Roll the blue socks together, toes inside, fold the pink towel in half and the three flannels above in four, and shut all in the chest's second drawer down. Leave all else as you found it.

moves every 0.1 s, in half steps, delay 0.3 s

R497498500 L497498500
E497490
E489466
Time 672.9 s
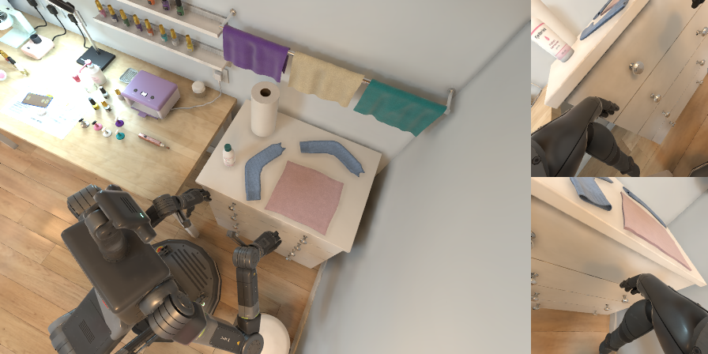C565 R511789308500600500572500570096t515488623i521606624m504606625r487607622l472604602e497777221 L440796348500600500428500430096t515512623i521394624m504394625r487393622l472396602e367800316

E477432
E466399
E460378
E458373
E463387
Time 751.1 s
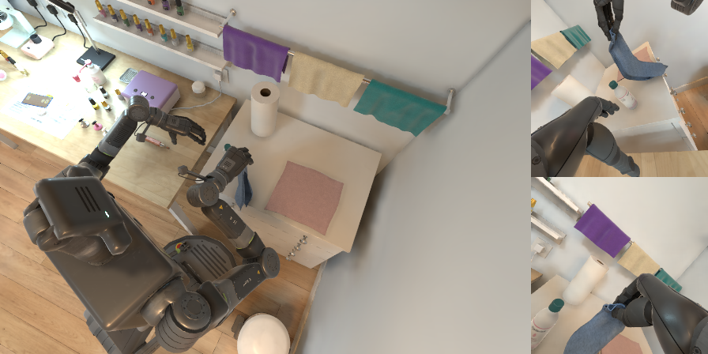C565 R489708365531582548544443569000t515541625i520554626m503553625r488547622l472549609e508729280 L435737396518598499402518505096t515512623i521394624m504394625r487393622l472396602e352734361

R528536525491506508500
R528536525491506508500
R527536524491508508500
R528536525491508508500
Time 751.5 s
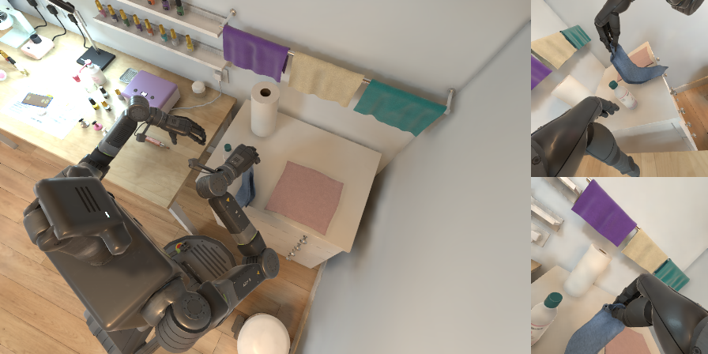C565 R494716370529587541550450571000t515541625i520554626m503553625r488547622l472549609e508730280 L435737396518598499402518505096t515512623i521394624m504394625r487393622l472396602e352734361

R530536524491506508500
R530534524489506507500
R528534525489506507500
R528534525492508507500e500490516
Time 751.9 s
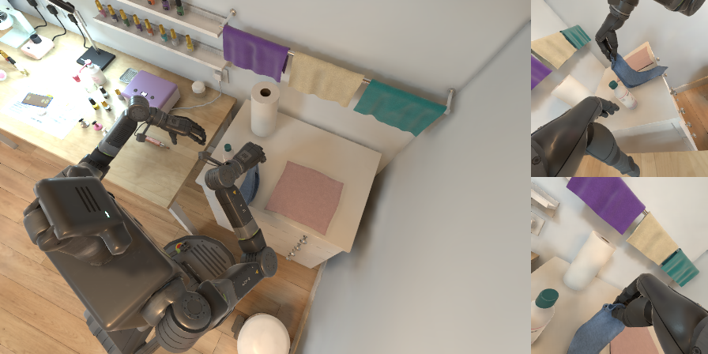C565 R500723376526591533557458571000t515541625i520554626m503553625r488547622l472549609e506730281 L435737395518598499402518505096t515512623i521394624m504394625r487393622l472396602e352734361

R530536524491508508500
R531536525491508508500
R530534527491508511500
R528536525492508509500
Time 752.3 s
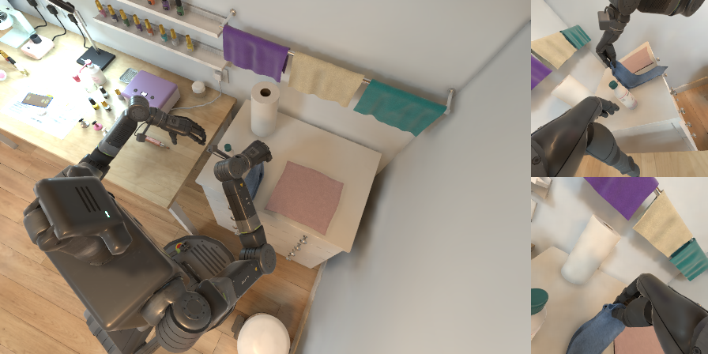C565 R505731381522594526562466571000t515541625i520554626m503553625r488547622l472549609e505729284 L435737396518598499402518505096t515512623i521394624m504394625r487393622l472396602e352734361

R530534524492508509500
R531534525491508508500
R530534527491508511500
R530536527491510511500e500472528
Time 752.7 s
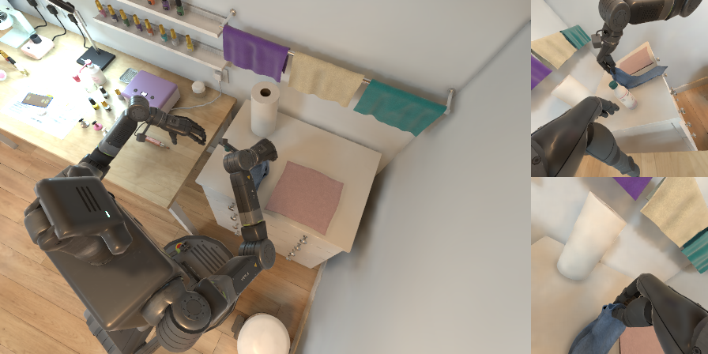C565 R511738386517597518567475569000t514540625i520554626m503553625r488547622l472549609e504727288 L435737396518598499402518505096t515512623i521394624m504394625r487393622l472396602e352735361

R530534527492510509500e509464530
R530534527491510508500e512456533
R530534527491508511500e505456535
R530532527491510511500e500452538
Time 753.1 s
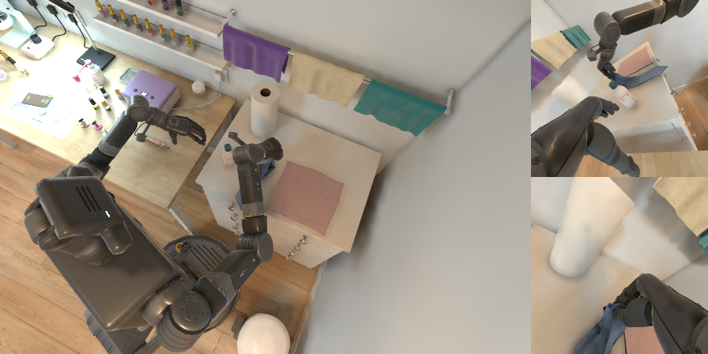C565 R516746391511599511573484567000t514540625i520554626m503553625r488547622l472549609e503723293 L435737396518598499402518505096t515512623i521394624m504394625r487393622l472396602e352734361

R526528521492510509500e497454536
R522524518494510508500e494456533
R517516514497506507500e491464527
R511510509498504506500e491474521
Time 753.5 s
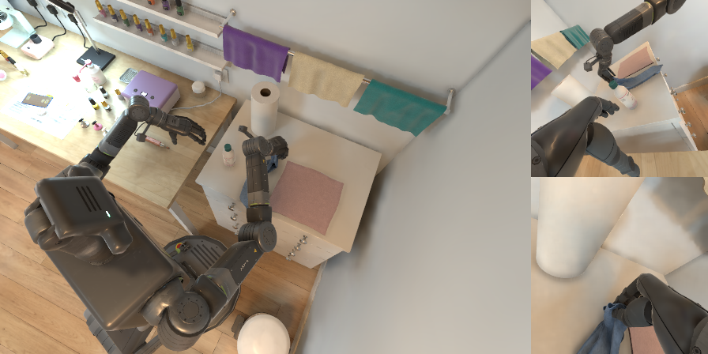C565 R522753397505600504578493563000t514541625i520554626m503553625r488547622l472549609e504714300 L435737396518598499402518505096t515512623i521394624m504394625r487393622l472396602e352735361

R507504503e494486511
R503500500500502500500
hold
hold
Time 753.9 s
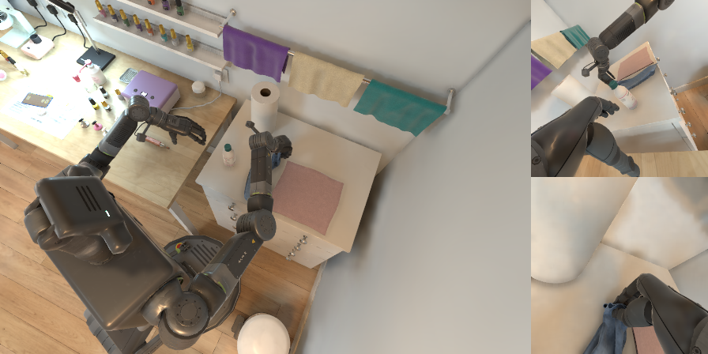C565 R525757400500600500581500559000t514541625i520554626m503553625r488547622l472549609e503707305 L435737396518598499402518505096t515512623i521394624m504394625r487393622l472396602e352734361

hold
hold
hold
hold
hold
